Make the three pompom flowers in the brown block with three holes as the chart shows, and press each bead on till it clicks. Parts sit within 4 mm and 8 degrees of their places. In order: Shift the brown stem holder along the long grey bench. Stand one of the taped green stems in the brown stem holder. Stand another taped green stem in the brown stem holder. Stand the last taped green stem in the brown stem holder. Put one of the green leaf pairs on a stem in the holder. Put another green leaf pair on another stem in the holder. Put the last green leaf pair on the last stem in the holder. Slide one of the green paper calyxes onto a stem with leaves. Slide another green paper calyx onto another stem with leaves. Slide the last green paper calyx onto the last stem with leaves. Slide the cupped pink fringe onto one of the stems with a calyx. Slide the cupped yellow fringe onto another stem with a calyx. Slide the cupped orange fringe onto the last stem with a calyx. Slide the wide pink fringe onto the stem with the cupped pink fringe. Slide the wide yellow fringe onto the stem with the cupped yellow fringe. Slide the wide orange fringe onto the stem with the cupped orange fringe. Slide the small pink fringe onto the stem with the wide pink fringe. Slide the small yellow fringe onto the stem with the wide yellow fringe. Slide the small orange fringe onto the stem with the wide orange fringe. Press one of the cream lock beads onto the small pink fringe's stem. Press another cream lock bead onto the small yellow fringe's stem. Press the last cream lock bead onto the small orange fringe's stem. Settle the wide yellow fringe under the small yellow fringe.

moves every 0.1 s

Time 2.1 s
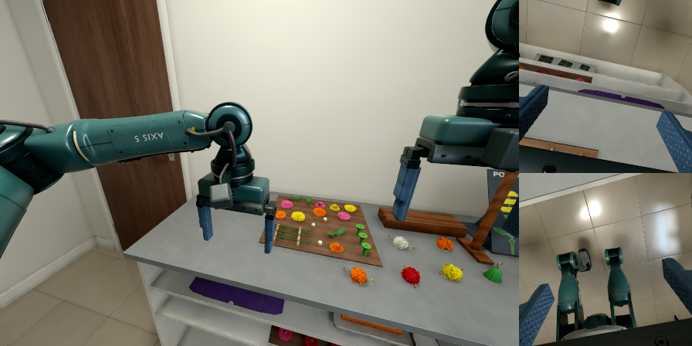C521 R562537304500600501596500471110e606496245 L488565326499600500404499528110e416521315 E516521

B510498481
B515496471
B519495463
B524494455
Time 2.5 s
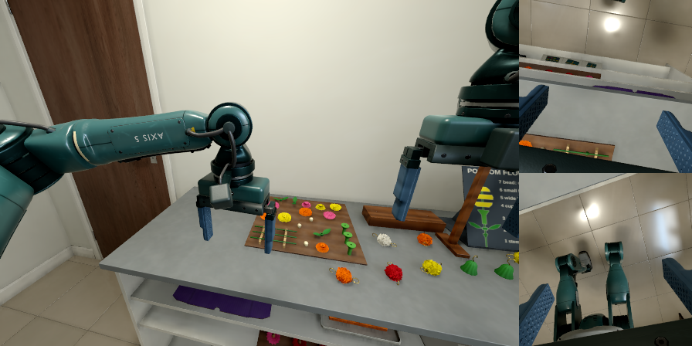C521 R562537304500600501596500471110e606496245 L488565326499600500404499528110e416521315 E516521

B528493447
B532492439
B534491433
B537490427
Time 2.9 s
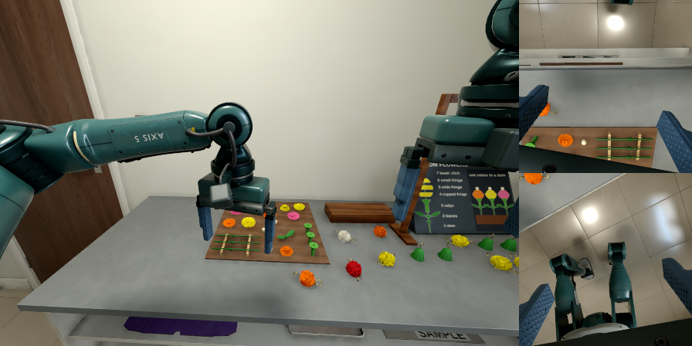C521 R562537304500600501596500471110e607496245 L488565326499600500404499528110e416521315 E516521

B539489423
B541488419
B543487418
B543487416
